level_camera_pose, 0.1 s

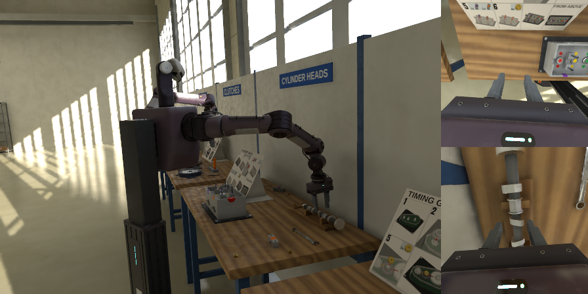R 436 495 1407, 9 100 2, -95 9 -30, 48. L -66 251 1962, 0 100 0, 19 0 -98, 38. Base. Camera 579, -1 13 99, 100 6 0
R609624602509600502405509470048 L483563741500600500519500402038 B500500500

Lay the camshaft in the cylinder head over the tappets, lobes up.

R609628602511599503405512470048
